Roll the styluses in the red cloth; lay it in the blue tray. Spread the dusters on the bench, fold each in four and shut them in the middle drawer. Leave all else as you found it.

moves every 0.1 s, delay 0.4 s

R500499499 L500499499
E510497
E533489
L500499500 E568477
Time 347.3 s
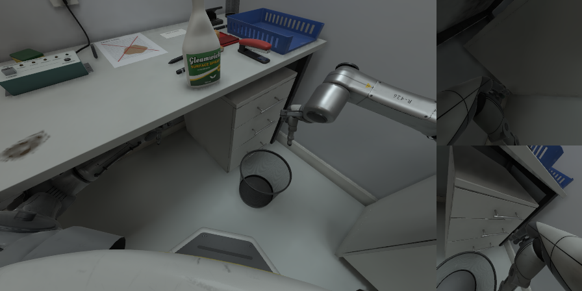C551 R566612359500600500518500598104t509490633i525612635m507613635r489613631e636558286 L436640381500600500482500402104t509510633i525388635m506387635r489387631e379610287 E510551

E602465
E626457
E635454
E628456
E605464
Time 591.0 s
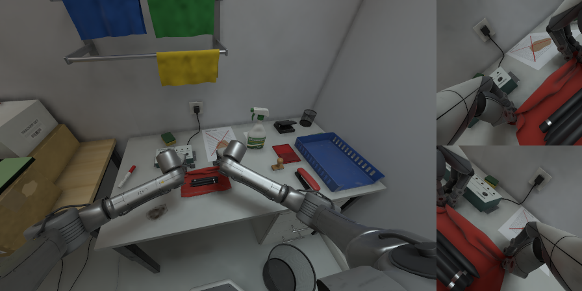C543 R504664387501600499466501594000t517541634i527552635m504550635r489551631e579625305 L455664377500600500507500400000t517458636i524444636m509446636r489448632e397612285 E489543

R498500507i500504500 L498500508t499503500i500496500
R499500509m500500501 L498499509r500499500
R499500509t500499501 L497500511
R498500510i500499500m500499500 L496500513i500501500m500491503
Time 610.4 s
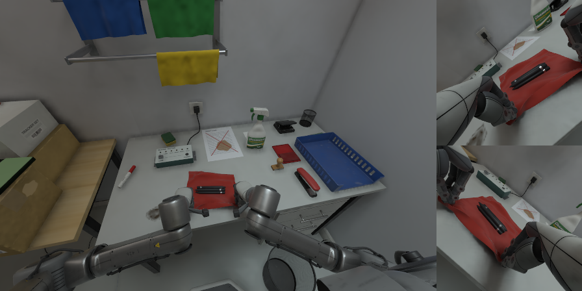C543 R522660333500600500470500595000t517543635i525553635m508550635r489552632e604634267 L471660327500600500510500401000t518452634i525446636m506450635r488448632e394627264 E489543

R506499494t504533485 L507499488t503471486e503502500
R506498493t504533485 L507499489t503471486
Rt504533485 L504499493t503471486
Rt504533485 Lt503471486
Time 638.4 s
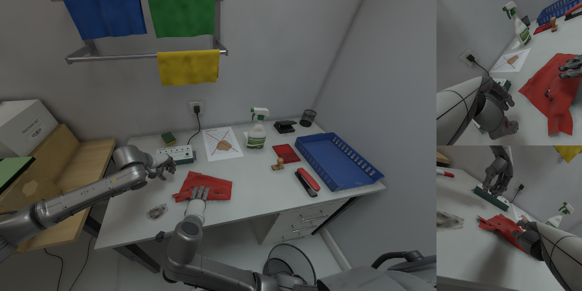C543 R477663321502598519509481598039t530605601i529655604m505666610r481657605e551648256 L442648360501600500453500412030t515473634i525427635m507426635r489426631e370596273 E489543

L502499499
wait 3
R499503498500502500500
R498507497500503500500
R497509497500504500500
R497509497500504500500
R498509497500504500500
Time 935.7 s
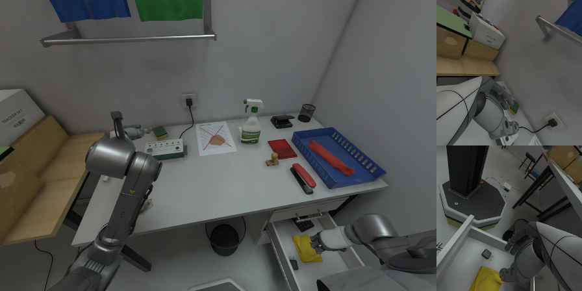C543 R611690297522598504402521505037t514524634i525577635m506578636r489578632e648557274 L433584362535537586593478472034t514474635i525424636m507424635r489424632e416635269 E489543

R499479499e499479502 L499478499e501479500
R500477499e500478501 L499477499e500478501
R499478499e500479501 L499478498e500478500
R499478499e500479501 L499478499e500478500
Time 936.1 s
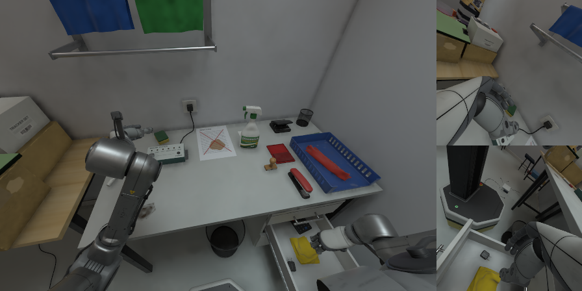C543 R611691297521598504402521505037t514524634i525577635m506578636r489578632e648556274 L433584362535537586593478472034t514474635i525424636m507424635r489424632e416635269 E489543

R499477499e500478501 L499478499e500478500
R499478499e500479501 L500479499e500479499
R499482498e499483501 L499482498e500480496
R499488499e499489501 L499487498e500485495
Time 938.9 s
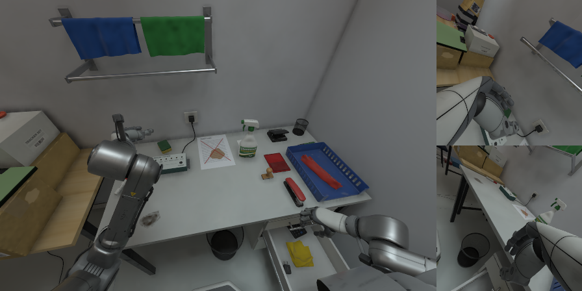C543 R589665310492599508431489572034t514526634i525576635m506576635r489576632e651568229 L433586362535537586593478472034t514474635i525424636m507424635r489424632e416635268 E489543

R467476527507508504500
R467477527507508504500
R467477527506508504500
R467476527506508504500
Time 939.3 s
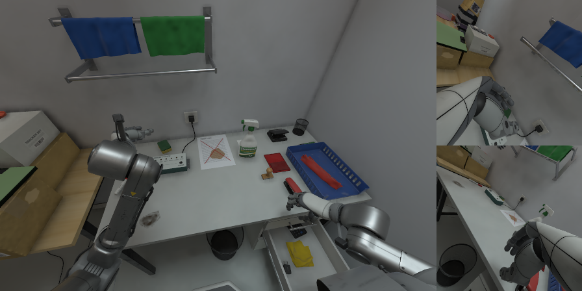C543 R575655322488598517441479578034t514526634i525576635m506576635r489576632e645587224 L433586362535537586593478472034t514474635i525424636m507424635r489424632e416634268 E489543

R467476527506508504500
R467477527507508504500
R467477527507508504500
R468476527506507504500 L499498499
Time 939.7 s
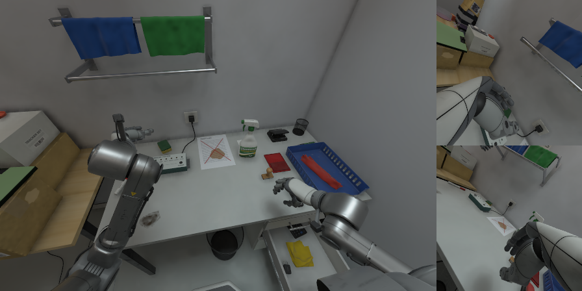C543 R562646334485595527451470582034t514526634i525576635m506576635r489576632e634608228 L433586362535537586593478472034t514474635i525424636m507424635r489424632e416634268 E489543

R473473524503507508500 L499495502501501500500
R479471522500507513500 L499492505502502500500
R483470520498508516500 L499490506503502500500
R483470520497507517500 L499489505503502500500
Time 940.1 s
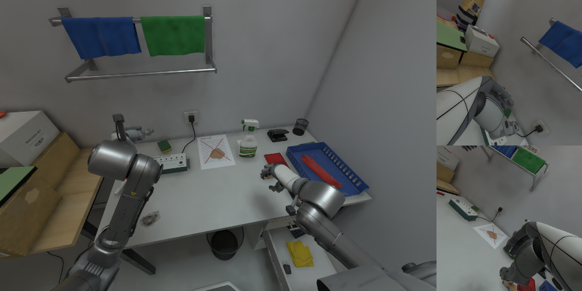C543 R549637346484592537463460584034t514526634i525576635m506576635r489576632e619626238 L434586362535537586593478472034t514474635i525424636m507424635r489424632e417634268 E489543

R482469520497507517500 L498489505503502500500
R482470520498507516500 L498489506503502500500
R482470520498508516500 L498489506503502499500
R482470520498508516500 L498489506503502499500
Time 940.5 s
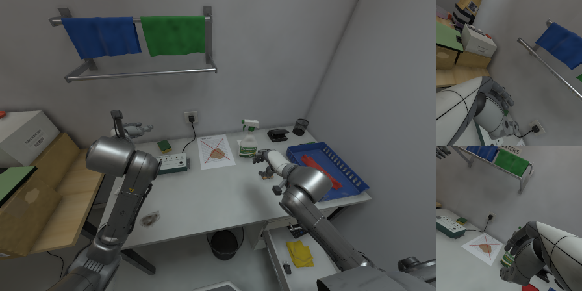C543 R540626355471588538480456587034t514526634i525576635m506576635r489576632e607635251 L433583364537535586593479469034t514474635i525424636m507424635r489424632e416633269 E489543

R482470519498507516500 L499490506503501500500e495495505
R482470519498507516500 L499490506503501500500
R482471519497508516500 L498489506503502500500
R482471520497508516500 L498489506503502500500
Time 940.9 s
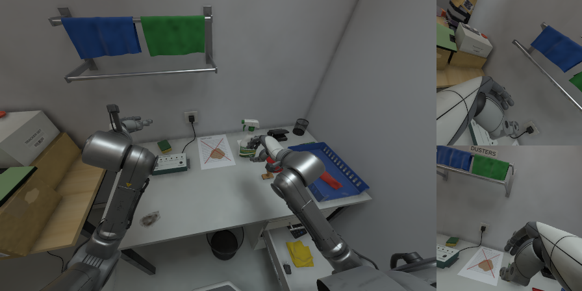C543 R532613364455581538499457590034t514526634i525576635m506576635r489576632e595639263 L433579367539531586592480466034t514474635i525424636m507424635r489424632e415632272 E489543

R482471519498507516500 L498489506503502500500
R482470519498507516500e465495528 L499489505503502500500
R482470519498508516500e476491529 L499490505503502500500
R482471519497508516500e480489529 L499489506503502499500
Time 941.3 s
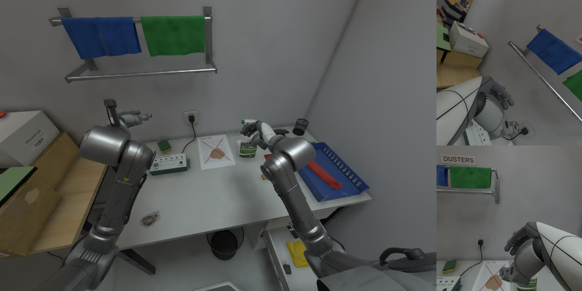C543 R525601373442570541518463591034t514526634i525576635m506576635r489576632e580641276 L433575370541528587591481463034t514474635i525424636m507424635r489424632e414630274 E489543

R482472519498508516500e485487528 L499489506503502499500
R482471519498507516500e492484530 L499488507503501500500
R485466518498507515500e493481532 L499482510503501500500
R487461516498506514500e485479533 L500474513502501500500
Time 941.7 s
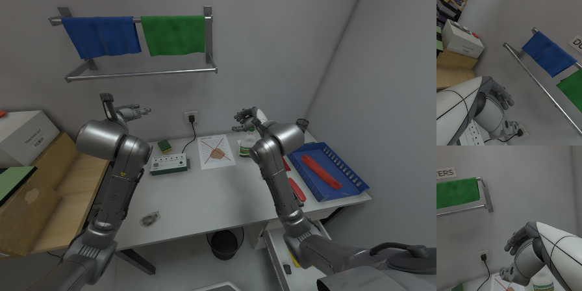C543 R517589381431557545535472589034t514526634i525576635m506576635r489576632e567639287 L433571373544525586590483460034t514474635i525424636m507424635r489424632e413628276 E489543

R488459516498506513500e484477533 L500470515502502500500
R489459516498506512500e485475533 L499470516502501500500
R489458515498506512500e483474531 L499470516502501500500
R489459515498506512500e488472531 L499470515502501500500
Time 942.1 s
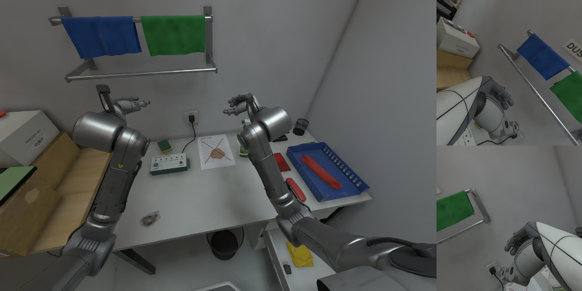C543 R510576389425543550549485586034t514526634i525576635m506576635r489576632e563633299 L432564377546521586589484457034t514474635i525424636m507424635r489424632e412625279 E489543

R488459515498506513500e486471529 L499469515503501500500
R488459515499506513500e481471526 L499469515503501500500
R488459515498506512500e486468526 L499470515502502500500
R488461517498505511500e487468524 L498472517502501500500
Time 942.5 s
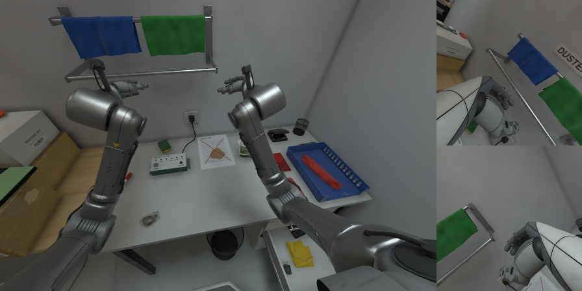C543 R505559396423531555557497582034t514526634i525576635m506576635r489576632e556623312 L432553384547519586588485455034t514474635i525424636m507424635r489424632e411617289 E489543

R488474526499503507500e489474518 L498481526
R488488536e490480512 L496490537501500500500
R488496542e493482510 L495497544
R489498543e493482510 L494498544
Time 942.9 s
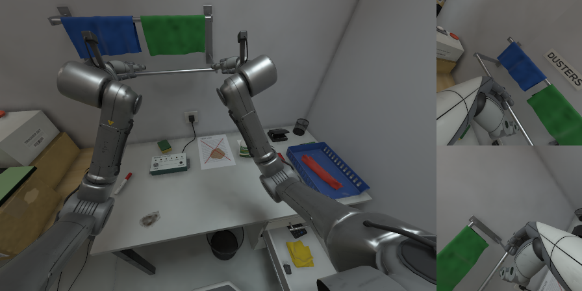C543 R500542404423520560563510577034t514526634i525576635m506576635r489576632e550610323 L432541391549517585587486452034t514474635i525424636m507424635r489424632e411607297 E489543

R489498542e492481511 L494497543
R489497539501501501500e492480510 L495497539
R493498524 L497498524
L499499508
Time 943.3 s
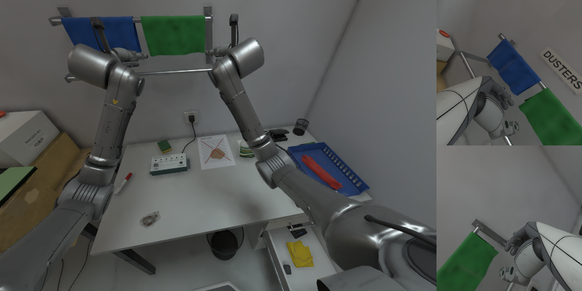C543 R495537419423517561563514576034t514526634i525576635m506576635r489576632e546601330 L430537407550516585587487452034t514474635i525424636m507424635r489424632e411599303 E489543

hold
hold
hold
R500500500
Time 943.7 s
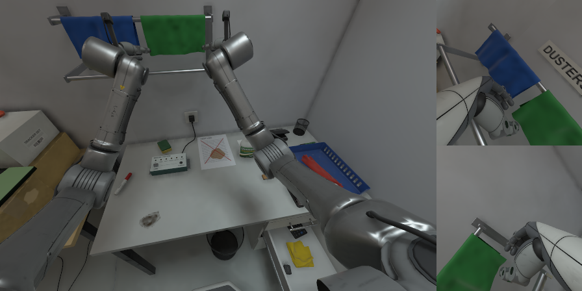C543 R491536432423516562564514576034t514526634i525576635m506576635r489576632e544593333 L428537420550516585587487452034t514474635i525424636m507424635r489424632e413592307 E489543

L501500500
hold
hold
hold
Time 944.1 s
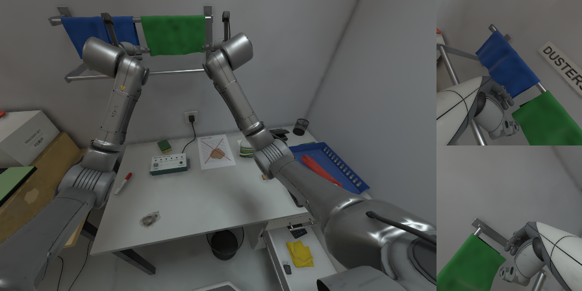C543 R491536432423516562564514576034t514526634i525576635m506576635r489576632e543593334 L428536420549516585587487452034t514474635i525424636m507424635r489424632e414592308 E489543

R498500505 L500501507
R496502512 L500504515
R494504516 L501506520
R495504515 L501506519
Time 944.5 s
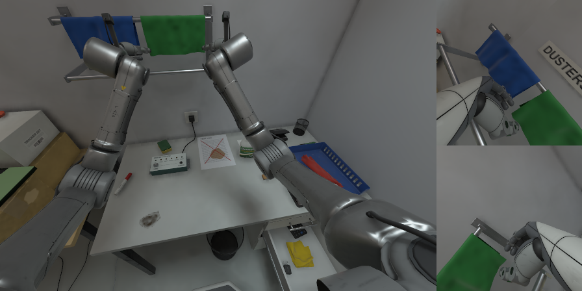C543 R491536432423516562564514576034t514526634i525576635m506576635r489576632e543593333 L428537420549516585587487452034t514474635i525424636m507424635r489424632e414592307 E489543

R495503514 L501504518
R495502512 L501503516
R492501506 L504502510
R490499500 L508500504e504495503
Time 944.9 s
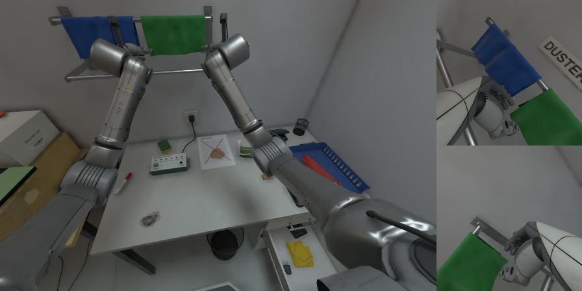C543 R489538437423516562564514576034t514526634i525576635m506576635r489576632e542591334 L429539427550516585587487452034t514474635i525424636m507424635r489424632e415590309 E489543

R490498496e498496502 L510498500
R490498495e502495503 L510498500
R491499495e503495503 L511499500
R491499496e501495502 L511499500
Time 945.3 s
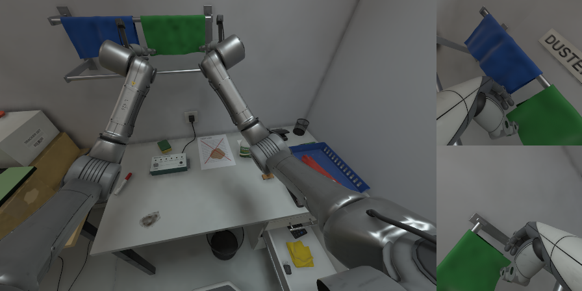C543 R486539442423516562564514576034t514526634i525576635m506576635r489576632e540589335 L430540433550516585587487452034t514474635i525424636m507424635r489424632e418587311 E489543

R494500497
hold
hold
hold
